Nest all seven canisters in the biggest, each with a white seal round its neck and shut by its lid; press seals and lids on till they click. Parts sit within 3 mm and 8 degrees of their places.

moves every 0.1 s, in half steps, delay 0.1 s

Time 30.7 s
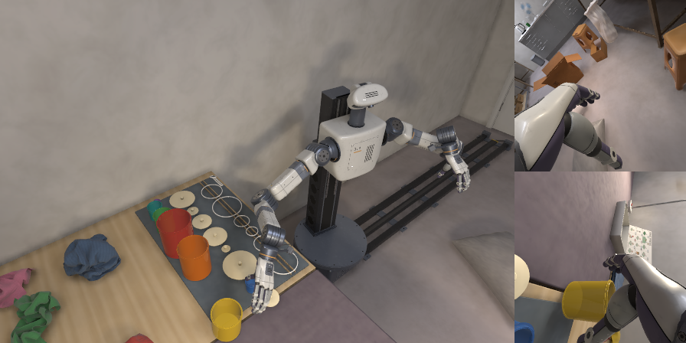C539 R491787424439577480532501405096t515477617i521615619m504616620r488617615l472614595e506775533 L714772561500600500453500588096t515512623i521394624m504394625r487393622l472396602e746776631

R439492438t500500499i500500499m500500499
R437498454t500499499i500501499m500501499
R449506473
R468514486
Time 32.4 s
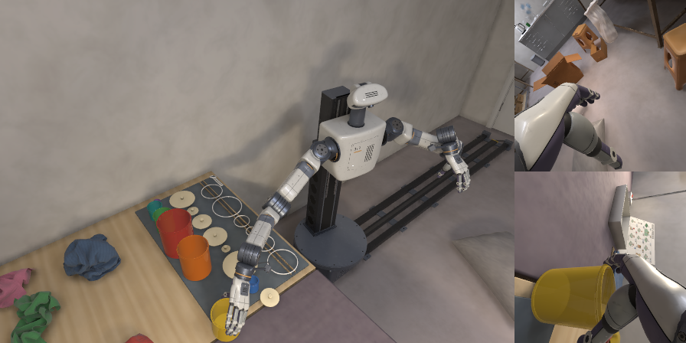C539 R472793412439576479532500405096t515478617i521615618m504616619r488617615l472614595e516769521 L714772561500600500453500588096t515512623i521394624m504394625r487393622l472396602e746776631

hold
hold
Rt500509505i500490506m500489506r500488506l500489508
Rt500511506
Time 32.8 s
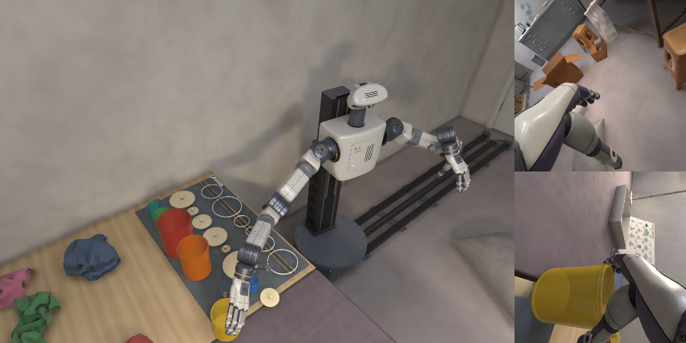C539 R472793412439576479532500405096t515478618i521615618m504616619r488617616l472613596e516769521 L714772561500600500453500588096t515512623i521394624m504394625r487393622l472396602e746776631

Ri500489506m500489505r500489504l500491506
Rt501501500i500497501m500502499r500496501l500497502
Rt501509502i500493502m500502499
Rt500517504i499489503m500499499
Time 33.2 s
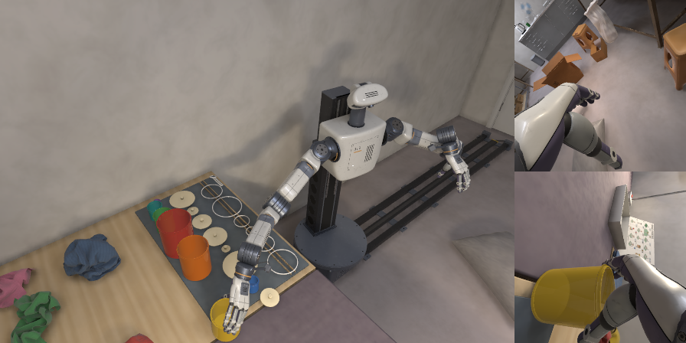C539 R472793412439576479532500405096t515482621i521611622m504608624r488604621l472602603e516768521 L714772561500600500453500588096t515512623i521394624m504394625r487393622l472396602e746776631

Rt500520504i499488504m500495501
Rt500516503
Ri500487504m500496501
Ri500485504
Rr500499501
Ri499487504
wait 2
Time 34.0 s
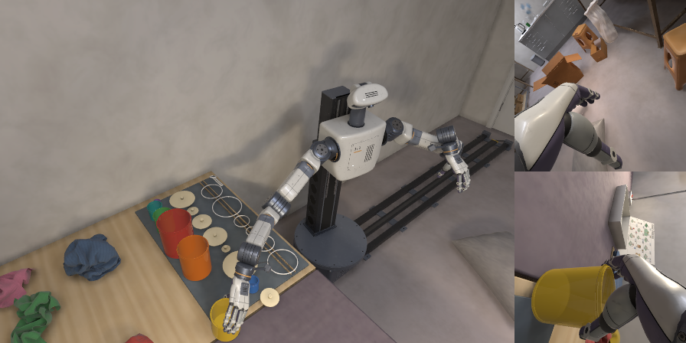C539 R472793412439576479532500405096t515489622i521609622m504607624r488604622l472602603e516768521 L714772561500600500453500588096t515512623i521394624m504394625r487393622l472396602e746776631

hold
hold
R499502498
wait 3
R498486501
R496472505499500498500
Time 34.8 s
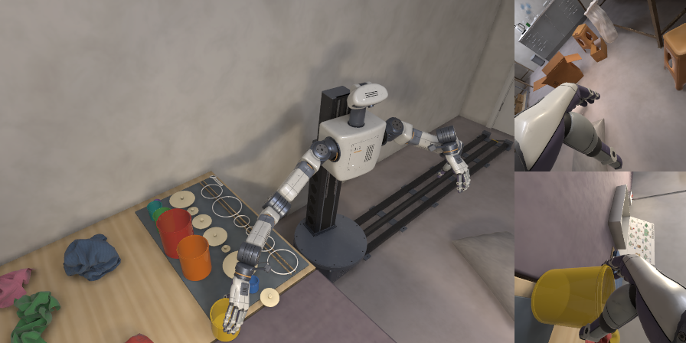C539 R472793412439576480532500405096t515489622i521609623m504607624r488604622l472602603e516768521 L714772561500600500453500588096t515512623i521394624m504394625r487393622l472396602e746776631

R487466524494500495500
R484472546491498491500e433512561
R479478560490496490500e418510578
R484482556489494488500e434512572
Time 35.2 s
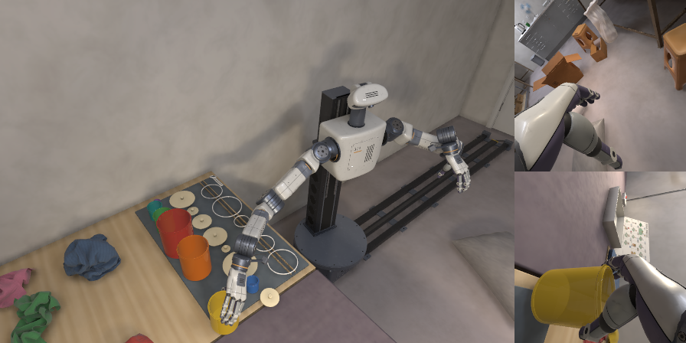C539 R469787420443578475533494406096t515489622i521608623m504607624r488604622l472602603e506769531 L714772561500600500453500589096t515512623i521394624m504394625r487393622l472396602e746776631

R487486551488494487500e457528560
R488490548489496488500e475540550
R481494556490498490500e485550548
R473494576492502496500t499514503m500496501
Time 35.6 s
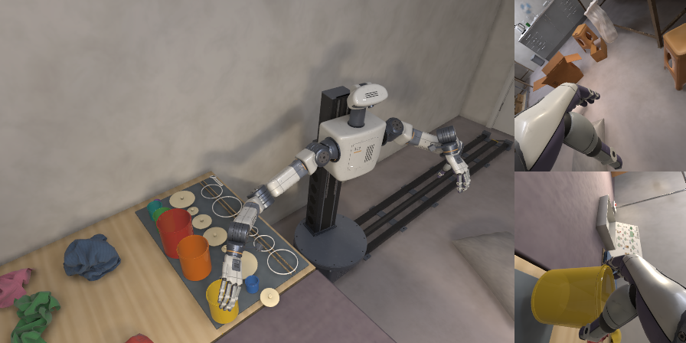C539 R467785430450580467535484408096t515489622i521608623m504607624r488604622l472602603e499777542 L714772561500600500453500588096t515512623i521394624m504394625r487393622l472396602e746776631

R469496591497504500500
R469504591502508506500
R476512576507508510500
R486522549
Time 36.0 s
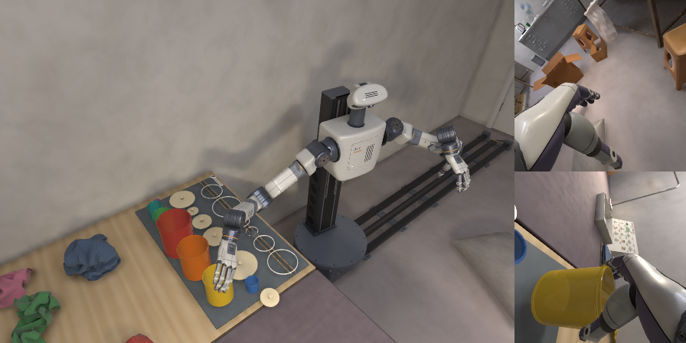C539 R461786448446578468532484407096t514488622i521608623m504606625r488604622l472602603e499789553 L714772561500600500453500588096t515512623i521394624m504394625r487393622l472396602e746776631

R493522525504504502500
R496516508
hold
R500500500501500502500
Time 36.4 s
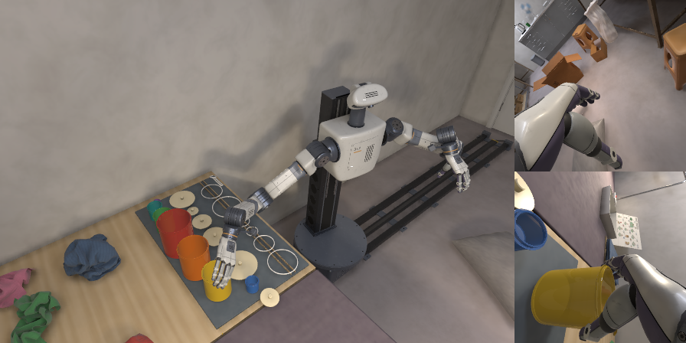C539 R460789451445578471531486406096t514488622i521608623m504606625r488604622l472602603e499792555 L714772561500600500453500588096t515512623i521394624m504394625r487393622l472396602e746776631

hold
hold
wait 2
R503498500
Rt501514503i499489503
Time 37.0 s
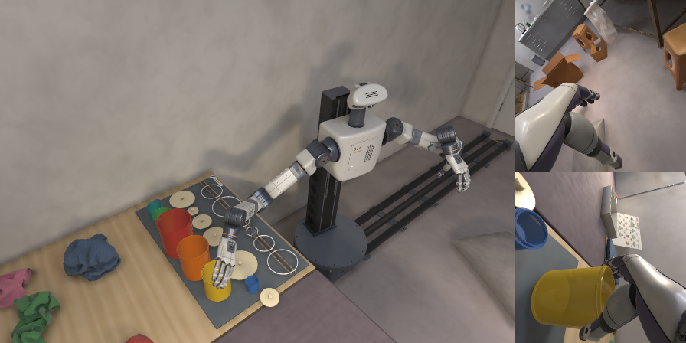C539 R460789451445578471531487406096t514488622i521608623m504606625r488604622l472602603e499792555 L714772561500600500453500588096t515512623i521394624m504394625r487393622l472396602e746776631

hold
R500498500
hold
hold
R501504502498500501500
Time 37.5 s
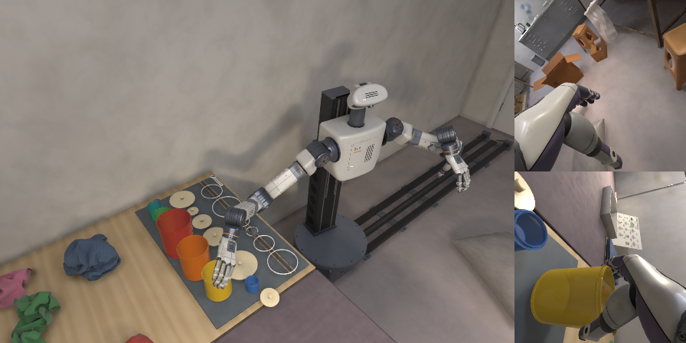C539 R460789451445578471531487406096t515488622i521608623m504606625r488604622l472602603e499792555 L714772561500600500453500588096t515512623i521394624m504394625r487393622l472396602e746776631

R502510503496500501500
R502516503496500501500
R501516502497500502500
R500510500
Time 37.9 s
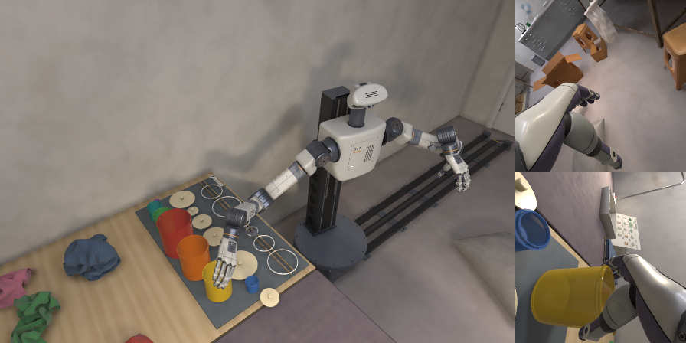C539 R461791451444577469531485406096t515488622i521608623m504606625r488604622l472602603e500794556 L714772561500600500453500588096t515512623i521394624m504394625r487393622l472396602e746776631

hold
hold
Rt499512502i499490503
Rt500505501i500496501m500498500
Rt500499500i500501500m500501500r500501500
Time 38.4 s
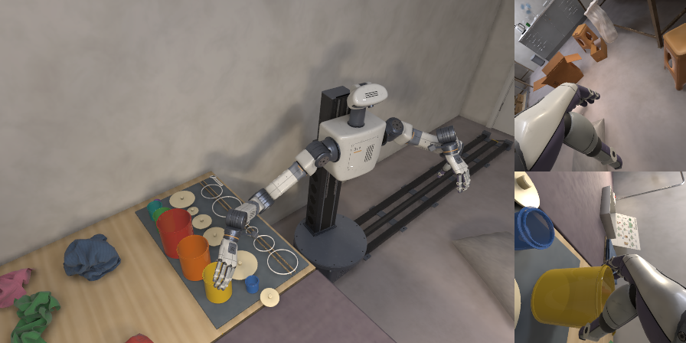C539 R461792451444576469531485406096t515489622i521609622m504607624r488604622l472602603e500795557 L714772561500600500453500588096t515512623i521394624m504394625r487393622l472396602e746776631

Rt500497499i500502499m500502499r500503500l500502499
Rt500495497i500503498m500504497r500505498l500504497
Rt498493496i500505496m500508495r500510495l501508495
Rt500493496i500505496r500509494
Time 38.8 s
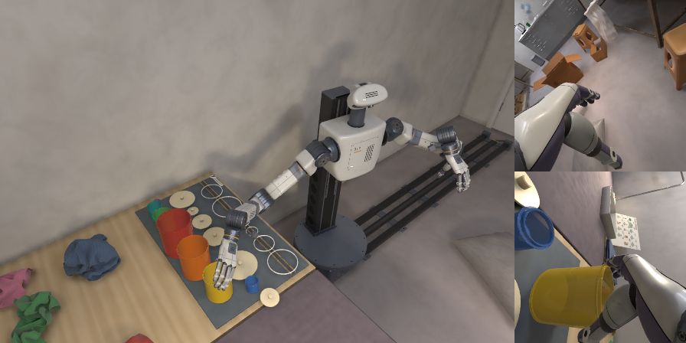C539 R461792451443576469531485406096t515483619i521613620m504612621r488610620l473605602e500795557 L714772561500600500453500588096t515512623i521394624m504394625r487393622l472396602e746776631

Rt500495498i500503498r500507496
R500502500l499504497
Rl499504497
Rl499504497
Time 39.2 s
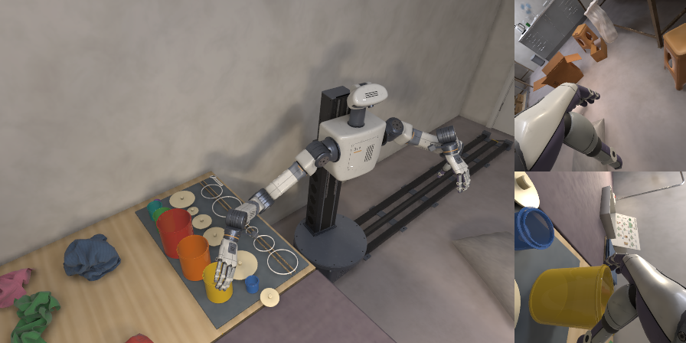C539 R461792451443576469531485406096t515478617i521616618m504616619r488617616l472611598e500795557 L714772561500600500453500588096t515512623i521394624m504394625r487393622l472396602e746776631

hold
hold
R500498500 L500498500
R500490500e498492501 L500492500e500492500
R500478500e498478501 L500478500e500480500
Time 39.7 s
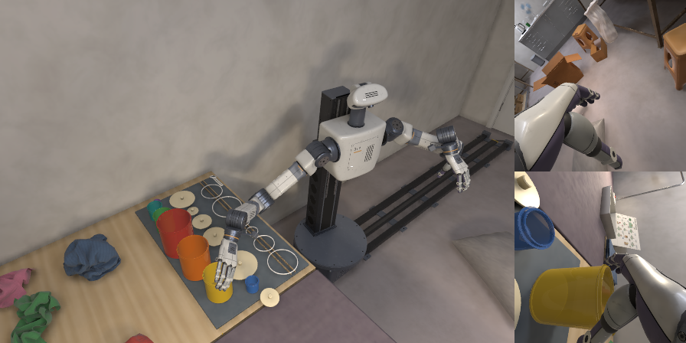C539 R461792451443576469531485406096t515478617i521616618m504616619r488617616l472613596e500794557 L714772561500600500453500588096t515512623i521394624m504394625r487393622l472396602e746776631

R500464500e500464500 L500464500e500466500
R500454500e500456500 L500452500e500456497
R500444500e498450497 L500444500e500450493
R500448500e499452498 L500450500e499452496
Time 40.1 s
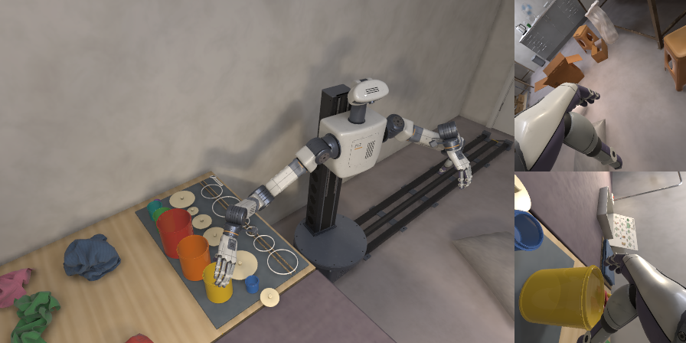C539 R461784451443576469531485406096t515478617i521616618m504616619r488617616l472613596e500786556 L714764561500600500453500588096t515512623i521394624m504394625r487393622l472396602e746767630

R502450499e500454500 L500452500e500452497
R500460500e501458502 L500458500e500456503
R500454500e500456500 L500454500e500454500
R500458500e501456502 L500458500e500458503
